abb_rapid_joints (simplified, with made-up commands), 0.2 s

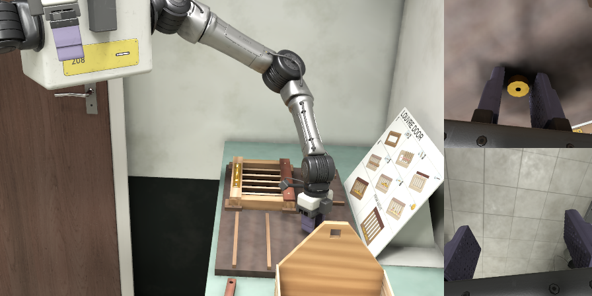R joints 117 50 -91 102 -73 98 -15, 502 -251 631, 13 6 -99, 93 -36 10, 94. L joints 46 52 -84 73 70 -54 31, 471 422 38, 1 0 -100, -8 100 0, 31. Torso joints 526. Base. Camera 1348 -591 840, -72 56 -40, 61 79 2
T_ROB_R: MoveAbsJ [116.9,49.6,-90.7,101.8,-72.6,98.1,-14.8], v10, fine, tool0;
T_ROB_R: g_MoveTo 94.0;
T_ROB_L: MoveAbsJ [45.6,52.1,-84.1,73.4,70.0,-54.4,31.0], v10, fine, tool0;
T_ROB_L: g_MoveTo 31.1;
Set_torso [525.8];
Set_base [0.0,0.0,0.0];

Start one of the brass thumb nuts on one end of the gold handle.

T_ROB_L: g_MoveTo 0.1;
